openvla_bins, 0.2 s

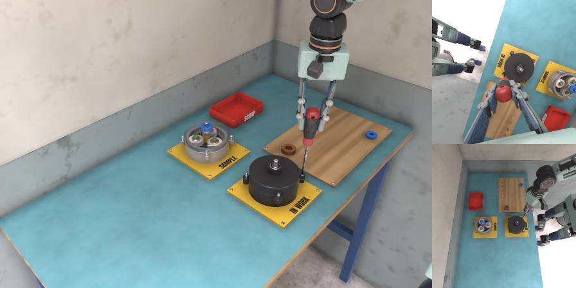R 223 -55 885, 1 80 60, -99 -9 12, 31. Base. Camera 1583, -1 -80 -60

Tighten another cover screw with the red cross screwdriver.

128 127 129 129 197 180 0 128 128 128
